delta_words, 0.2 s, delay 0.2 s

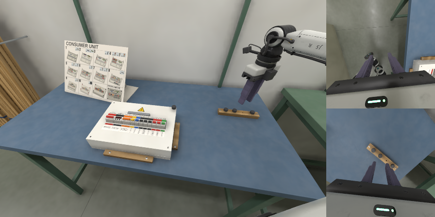R 374 365 469, 0 100 0, 93 0 38, 36. L -424 310 86, 0 100 0, 9 0 100, 55. Base. Camera 474, 0 67 75, 100 0 0

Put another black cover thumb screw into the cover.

R right 63 down 21 away 4 ccw 26 L right 0 B500500500
